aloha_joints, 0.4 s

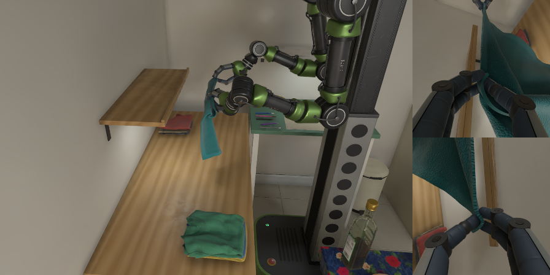R joints -3 -25 138 10 -78 -10, 478 -149 406, 93 27 -24, 25 1 97, 0, tips 0 -10 146, 12 5 147, -12 4 147. L joints 12 -11 125 40 -98 -50, 481 107 404, 58 -80 -17, -23 4 -97, 0, tips 0 7 145, 12 -4 146, -12 -5 147. Torso joints 843. Base. Camera 398 1243 891, 8 -86 -51, -100 -9 -1
[0.210, -0.198, 2.176, 0.695, -1.716, -0.865, 0.00, 0.000, 0.007, 0.145, 0.012, -0.004, 0.146, -0.012, -0.005, 0.147, -0.060, -0.432, 2.405, 0.174, -1.364, -0.170, 0.00, 0.000, -0.010, 0.146, 0.012, 0.005, 0.147, -0.012, 0.004, 0.147, 0.843, 0.000, 0.000, 0.000]

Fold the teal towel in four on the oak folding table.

[0.173, -0.101, 2.042, 0.655, -1.647, -0.949, 0.00, 0.000, -0.018, 0.131, 0.012, 0.014, 0.137, -0.012, 0.016, 0.136, -0.073, -0.354, 2.277, 0.128, -1.268, -0.149, 0.00, 0.000, 0.016, 0.131, 0.012, -0.016, 0.136, -0.012, -0.017, 0.136, 0.843, 0.000, 0.000, 0.000]
